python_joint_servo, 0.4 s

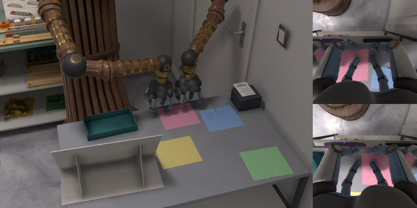R joints 11 67 -101 93 72 -83 55, 529 119 22, -11 -2 -99, 86 51 -10, 55, tips 0 -38 179, 37 0 178, 0 37 179, -37 0 178. L joints 52 82 -118 109 74 -72 3, 569 271 22, -8 7 -99, -51 85 10, 54, tips 0 37 178, 38 0 179, 0 -37 179, -37 0 179. Torso joints 348. Base. Camera 1887 -675 1296, -68 39 -62, 50 86 -1
right.servo_j([0.188, 1.170, -1.758, 1.620, 1.257, -1.450, 0.955])
right.gripper.move(0.055)
right.move_thumb(0.000, -0.038, 0.179)
right.move_index(0.037, 0.000, 0.178)
right.move_middle(0.000, 0.037, 0.179)
right.move_ring(-0.037, 0.000, 0.178)
left.servo_j([0.901, 1.429, -2.067, 1.895, 1.293, -1.257, 0.052])
left.gripper.move(0.054)
left.move_thumb(0.000, 0.037, 0.178)
left.move_index(0.038, 0.000, 0.179)
left.move_middle(0.000, -0.037, 0.179)
left.move_ring(-0.037, 0.000, 0.179)
torso.move(0.348)
base.move(0.000, 0.000, 0.000)

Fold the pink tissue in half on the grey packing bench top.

right.servo_j([0.183, 1.158, -1.763, 1.653, 1.248, -1.459, 0.994])
right.gripper.move(0.057)
right.move_thumb(0.000, -0.037, 0.178)
right.move_middle(0.000, 0.038, 0.179)
left.servo_j([0.929, 1.429, -2.086, 1.942, 1.273, -1.261, 0.075])
left.gripper.move(0.057)
left.move_thumb(0.000, 0.038, 0.178)
left.move_middle(0.002, -0.040, 0.180)
left.move_ring(-0.038, 0.000, 0.179)
